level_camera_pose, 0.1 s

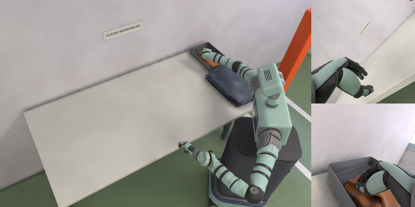R 428 1515 1931, -36 84 41, 54 -17 82, 1, tips 14 35 103, 18 49 105, 4 47 104. L 204 1422 899, -36 86 35, 61 50 -61, 26, tips 13 -20 104, 18 -59 106, 4 -59 105. Base. Camera 1554, 2 75 66, 100 -3 0
R607879733464584541554483582001t500500500i500500500m500500500 L551855475464586535561550439026t500500500i500500500m500500500 B500500500

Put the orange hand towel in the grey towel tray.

R607880733464584541554483582000t501515494i499488495m499497499 L551855475464586536561550439026
